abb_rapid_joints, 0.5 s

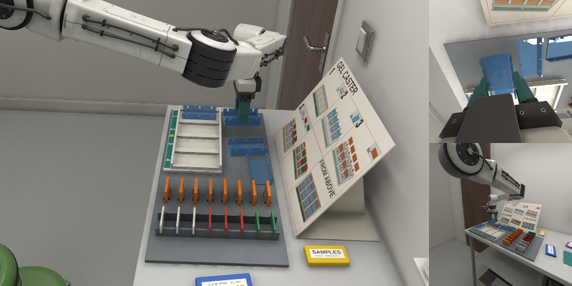R joints 12 75 -98 75 -103 80 -119, 795 262 82, 0 -2 -100, 8 -100 2, 56. Torso joints 557. Base. Camera 686 -802 707, 3 82 -57, 100 0 5
MoveAbsJ [12.0,75.3,-98.0,75.4,-103.0,79.8,-118.6], vmax, fine, tool0;
g_MoveTo 55.6;
Set_torso [556.7];
Set_base [0.0,0.0,0.0];

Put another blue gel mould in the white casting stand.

MoveAbsJ [13.1,75.1,-100.9,92.8,-106.2,84.7,-97.4], vmax, fine, tool0;
g_MoveTo 49.6;
Set_base [0.0,0.1,0.0];
